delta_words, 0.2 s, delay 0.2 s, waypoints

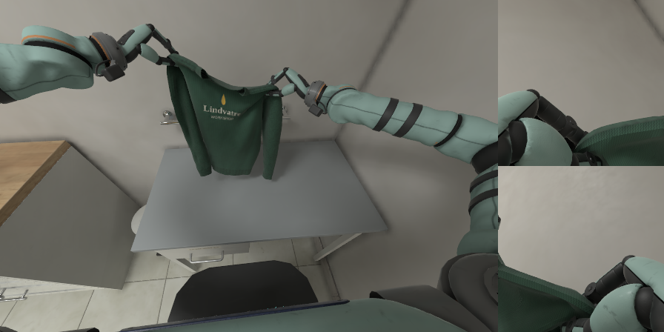R 52 224 466, -83 50 24, -26 -74 62, 0, tips 12 32 105, 18 39 104, 2 39 106. L -171 141 449, 61 64 47, -24 71 -66, 0, tips 12 -31 105, 18 -41 105, 3 -38 105. Base. Head -6 49. Camera 881, 0 77 64, 100 0 0

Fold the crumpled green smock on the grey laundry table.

R right 19 up 12 away 10 tipaway 3 cw 3 tipright 10t505529485i496482490m503489494 L left 5 down 13 away 3 cw 1t505469485i497520489m501509494 B500500500 E501500
